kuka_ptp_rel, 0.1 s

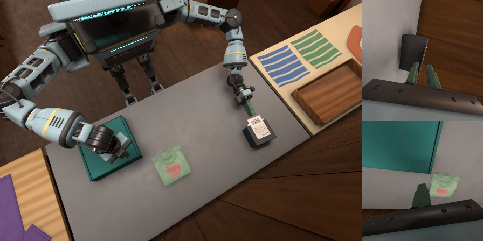R joints 146 40 -118 93 107 -69 27, 582 -230 180, 16 9 -98, -35 94 3, 0. L joints 95 65 -96 88 -62 -29 57, 678 422 78, 99 -14 -9, 9 0 100, 21. Torso joints 373. Base. Camera 794 -101 956, -28 19 -94, 49 87 2

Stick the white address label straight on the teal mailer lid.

R: PTP_REL {A1 -0.02, A2 -0.02, A3 0.00, A4 -0.05, A5 0.01, A6 0.00, A7 -0.03}
R: GRIP(1.6)
L: PTP_REL {A1 0.03, A2 -0.03, A3 -0.02, A4 -0.07, A5 0.03, A6 0.12, A7 -0.01}
